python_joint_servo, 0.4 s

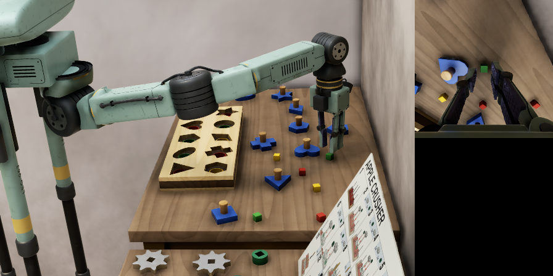R joints 25 102 -91 65 -78 94 -12, 855 93 50, 0 0 -100, 80 -60 0, 27. Torso joints 590. Base. Camera 830 -1421 751, -17 90 -41, 99 15 -8
arm.servo_j([0.434, 1.785, -1.588, 1.142, -1.369, 1.638, -0.216])
arm.gripper.move(0.027)
torso.move(0.590)
base.move(0.000, 0.000, 0.000)

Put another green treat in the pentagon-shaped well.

arm.servo_j([0.432, 1.766, -1.601, 1.142, -1.378, 1.627, -0.225])
